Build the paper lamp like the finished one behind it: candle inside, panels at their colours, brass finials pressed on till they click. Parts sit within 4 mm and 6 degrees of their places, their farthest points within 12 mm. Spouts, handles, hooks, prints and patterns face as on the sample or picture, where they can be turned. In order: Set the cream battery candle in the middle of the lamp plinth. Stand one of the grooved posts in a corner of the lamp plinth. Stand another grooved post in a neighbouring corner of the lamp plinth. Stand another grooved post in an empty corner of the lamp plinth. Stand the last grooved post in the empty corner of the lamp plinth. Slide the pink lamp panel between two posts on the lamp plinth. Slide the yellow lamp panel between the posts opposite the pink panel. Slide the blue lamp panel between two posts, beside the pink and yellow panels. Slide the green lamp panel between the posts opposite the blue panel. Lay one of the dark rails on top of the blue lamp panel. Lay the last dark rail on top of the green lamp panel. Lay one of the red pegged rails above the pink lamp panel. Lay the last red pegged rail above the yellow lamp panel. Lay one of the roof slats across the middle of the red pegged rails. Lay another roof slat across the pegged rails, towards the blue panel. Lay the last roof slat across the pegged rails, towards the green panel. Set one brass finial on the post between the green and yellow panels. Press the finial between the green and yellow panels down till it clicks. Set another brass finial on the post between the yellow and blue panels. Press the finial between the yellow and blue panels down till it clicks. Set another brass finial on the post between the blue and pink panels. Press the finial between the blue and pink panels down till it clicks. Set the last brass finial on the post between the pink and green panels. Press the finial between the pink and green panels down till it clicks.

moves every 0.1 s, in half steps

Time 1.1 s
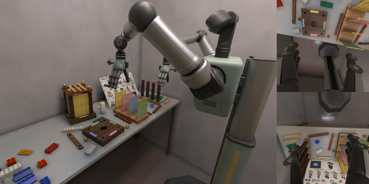C522 R558584530500600500445500416126t500425645i523574647m500574647r477574647e626493554 L477569457500600499555501584126t500576645i523426647m500426647r477426647e505486388

R502498498 L502498498
Ri500503499r500503499
Ri500511495r500511495
Ri500517491r500517491
Ri500521487r500521487
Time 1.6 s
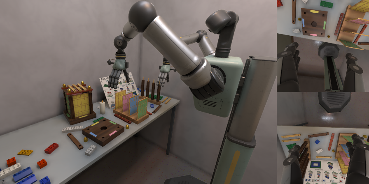C522 R558584530500600500445500416126t500425645i523586641m500574647r477586641e626493554 L477569457500600499555501584126t500576645i523426647m500426647r477426647e505486388

Ri500516489r500516489
Ri500511492r500511492
Ri500507495r500507495
Ri500505496r500505496
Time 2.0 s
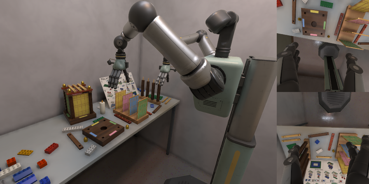C522 R558584530500600500445500416126t500424645i523602630m500574647r477602630e626493554 L477569457500600499555501584126t500576645i523426647m500426647r477426647e505486388

hold
B502503499
Ri500502498r500502498 B507510497
B515521494
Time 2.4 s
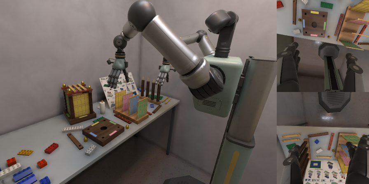C522 R556584530499600500445499417126t500424645i523600631m500574647r477600631e625493553 L476568458500600499555501583126t500576645i523426647m500426647r477426647e503486388

B522531491
B528539489
B533545487
B537550485
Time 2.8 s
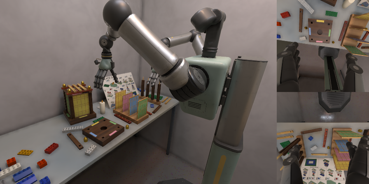C522 R538584524500600500442500419126t500424645i523601631m500574647r477601631e610493546 L455569454500600499558500582126t500576645i523426647m500426647r477426647e484486384

B538551484
B537550485
B535548486
B532544487
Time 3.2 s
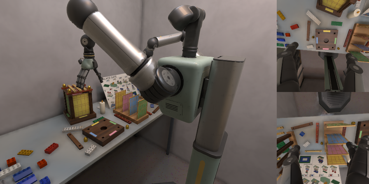C522 R518584518500600500438500422126t500424645i523601631m500574647r477601631e591493537 L431569452501600499562500579126t500576645i523426647m500426647r477426647e456486381

B528539488
B522531491
B515521494
B507510497
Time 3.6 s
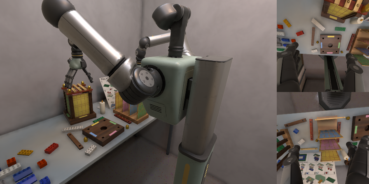C522 R506584515500600500436500423126t500424645i523601631m500574647r477601631e578493531 L417569451501600499564500577126t500576645i523426647m500426647r477426647e439486379

hold
hold
hold
hold
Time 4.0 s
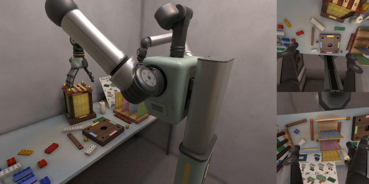C522 R508584515499600500436500423126t500424645i523601631m500574647r477601631e578493531 L420568452500600499564501577126t500576645i523426647m500426647r477426647e439485379

hold
hold
hold
R504498498
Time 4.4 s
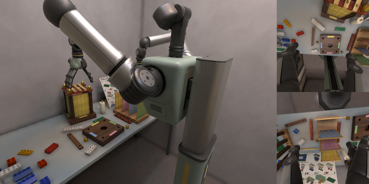C522 R506584515500600500436500423126t500424645i523601631m500574647r477601631e577493531 L418569451500600499564500577126t500576645i523426647m500426647r477426647e439486379

hold
Ri500502498r500502498
R498492500t500504500m500496500
R494482500500498500500t500507500m500493500
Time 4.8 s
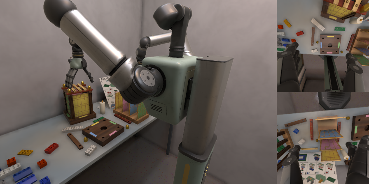C522 R507584515500600500436500423126t500425645i523601631m500573647r477601631e577493531 L419569452500600499564501577126t500576645i523426647m500426647r477426647e439486379

R486478504500496500500t500510500i500502498m500491500r500502498
R478482510500494500500t500510500m500490500
R464496518500492500500t500509500m500490500
R450508524500490500500t500508499m500489499
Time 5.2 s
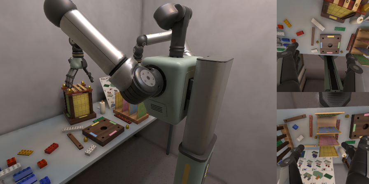C522 R500581519500600500440500420102t500438646i523600631m500558647r477600631e573491530 L419569451500600499564501577126t500576645i523426647m500426647r477426647e439486379

R436522530500486500500t500506499m500489499
R424534537500482500500t500506500m500491500e420510493
R418544537500480500500t500507500m500496500e414514489
R418544531502478502500t500508500m500497500e414532497
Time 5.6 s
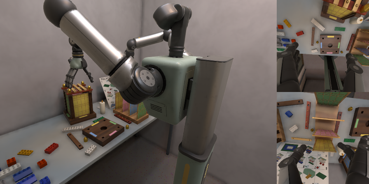C522 R483589527501600500452500412086t500445645i523600631m500549646r477600631e557493528 L419569452500600499564501577126t500576645i523426647m500426647r477426647e439486379

R418546523502476502500t500501500i500502498m500493500r500502498e414546499
R418548515500478502500t500511501i500499500m500475498r500499500e412544489
R418548505500478502500t500500499i500502498m500501500r500502498e412542479
R418546495500478502500t500502499m500507500e414550477
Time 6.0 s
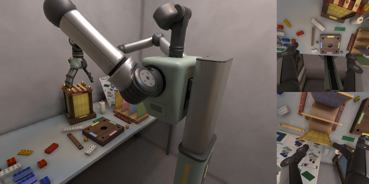C522 R465599530500600500468500405070t500450645i523598633m500539646r477598633e539502526 L419569452500600499564501577126t500576645i523426647m500426647r477426647e439486379

R418544483500478502500t500502499i500507494m500510500r500507494e412552469
R418546475500478502500t500501500i500504496m500505500r500504496
R418546469502478502500i500504496r500504496
R416548465502478502500i500502498r500502498e412564443
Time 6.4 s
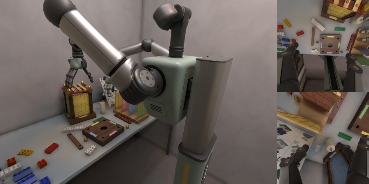C522 R446609525500600500484500401078t500451645i523600632m500547647r477600632e520512517 L419569451500600499564501577126t500576645i523426647m500426647r477426647e439486379

R424546465500482500500
R438546470500486500500i500503498r500503498
R454538478500490502500i500503497r500503497
R474528486500494502500i500502498r500502498e468544466
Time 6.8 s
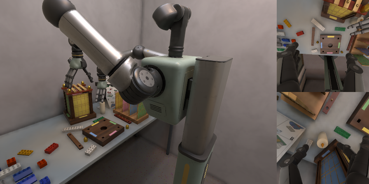C522 R432618519501600500494500400078t500451645i523602630m500547647r477602630e506525505 L418569451500600499564500577126t500576645i523426647m500426647r477426647e439486379

R490516494500496502500e482534482
Re492522494
hold
hold
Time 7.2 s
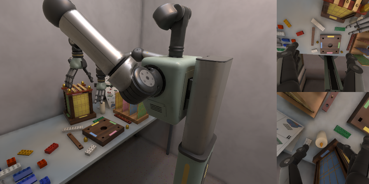C522 R431620519500600500495500400078t500451645i523603629m500547647r477603629e504529503 L418569451500600499564500577126t500576645i523426647m500426647r477426647e439486379

hold
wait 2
R506496500
hold
hold
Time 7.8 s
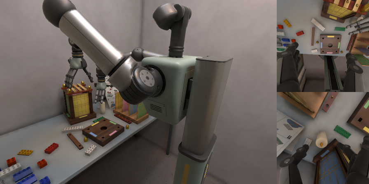C522 R432620519500600500495500400078t500451645i523603629m500547647r477603629e504528504 L418569451500600499564500577126t500576645i523426647m500426647r477426647e439486379

R504502498
R502512502
R500524504
R498536504
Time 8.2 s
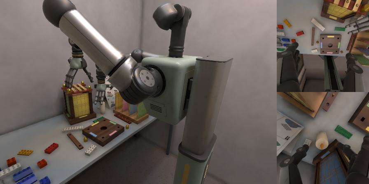C522 R431623520500600500495500400078t500451645i523603629m500547647r477603629e503531503 L418569451500600499564500577126t500576645i523426647m500426647r477426647e439486379

R500544504t500502500m500498500
R502540502t500505500m500495500
R504530500t500508500m500491500
R506516500t500511500m500495500
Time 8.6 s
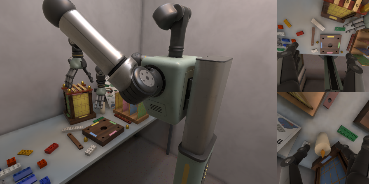C522 R430632520500600500496500400067t500456645i523603629m500541647r477603629e502537501 L418569451500600499564500577126t500576645i523426647m500426647r477426647e439486379

R506504500m500495500
Rt500504500m500495500
Rt500504500m500495500
Rt500505500m500495500
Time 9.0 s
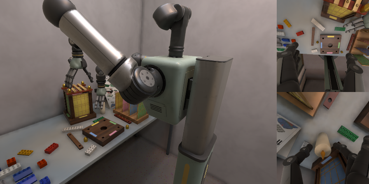C522 R430632520500600500496500400056t500462645i523603629m500536647r477603629e502537502 L418569451500600499564500577126t500576645i523426647m500426647r477426647e439486379

Rm500495500
Rt500505500m500495500
Rt500505500m500495500
Rt500505500m500495500
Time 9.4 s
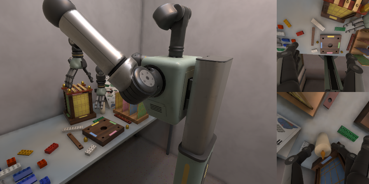C522 R430632520500600500496500400045t500468645i523603629m500530647r477603629e502537502 L418569451500600499564500577126t500576645i523426647m500426647r477426647e439486379

Rt500505500m500495500
Rt500506500m500495500
Rt500506500m500495500
Rt500503499i500499501m500495499r500499501
Rt500508497i500495504m500487496r500495504
Rt500512496i500494505m500479493r500494505
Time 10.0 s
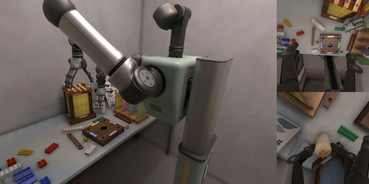C522 R431632520500600500496500400038t500471645i523601630m500527647r477601630e502537502 L418569451500600499564500577126t500576645i523426647m500426647r477426647e439486379

Rt500513496i500494505r500494505
R504490498t500513496i500494505m500479493r500494505
R504478498i500494505r500494505
R504468500i500493505r500493505
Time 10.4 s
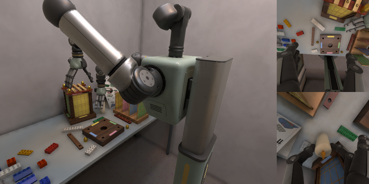C522 R430630520500600500495500400036t500472645i523594636m500526646r477594636e502536502 L418569451500600499564500577126t500576645i523426647m500426647r477426647e439486379

R504464500i500493504r500493504
R504466500
R504474500i500495503r500495503
R504484500i500493504r500493504
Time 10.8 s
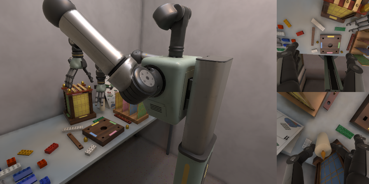C522 R430624520500600500495500400036t500472645i523587641m500526646r477587641e502532502 L418569451500600499564500577126t500576645i523426647m500426647r477426647e439486379

R504494498
hold
hold
R514486494 L500496490
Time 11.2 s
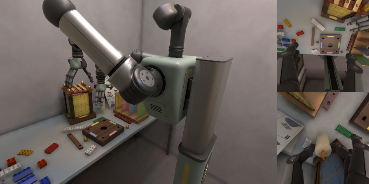C522 R430623520500600500495500400036t500472645i523581644m500526646r477581644e502532502 L418569451500600499564500577126t500576645i523426647m500426647r477426647e439486379

R526472490500498500500 L498496480
R544458482500494500500 L494504468
R560448470500490500500e552440552 L490516456
R574440461500488500500e562436554 L482528442
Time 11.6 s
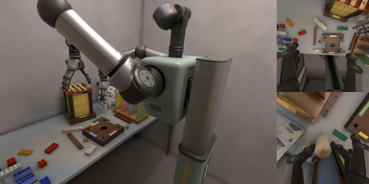C522 R438616516500600500499500400036t500472645i523581644m500526646r477581644e511522511 L416570445500600499564500577126t500576645i523426647m500426647r477426647e437486373

R584436457500486500500e566438550 L478538432
R586438455500484500500e564448542 L475544426
R584440455498484500500e560452532 L475546426
R574444453498484498500 L480544436502500502500
